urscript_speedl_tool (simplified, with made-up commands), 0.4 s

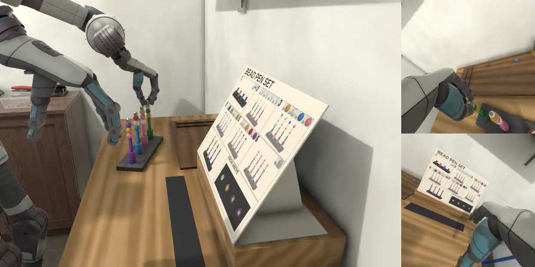R -226 193 499, 0 100 0, 100 0 -1, 119, tips 21 -14 152, 30 130 154, 6 130 155. L -209 304 1123, 0 100 0, -75 0 -66, 6, tips 22 -44 153, 34 -72 155, 9 -70 155. Base. Camera 482, 0 37 93, 100 1 0

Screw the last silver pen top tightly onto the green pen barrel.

right: speedl(in_tool([0.000, 0.000, 0.000, 0.00, 0.00, 0.00]), a=5)
right: rq_move(0)
right: set_thumb([0.000, 0.000, 0.000])
right: set_index([0.000, 0.000, 0.000])
right: set_middle([0.000, 0.000, 0.000])
left: speedl(in_tool([-0.002, -0.002, 0.001, 0.00, -0.01, 0.91]), a=5)
left: rq_move(255)
left: set_thumb([0.001, -0.015, -0.005])
left: set_index([-0.002, 0.006, -0.001])
left: set_middle([-0.001, 0.006, -0.004])
set_base([0.000, 0.000, 0.000])
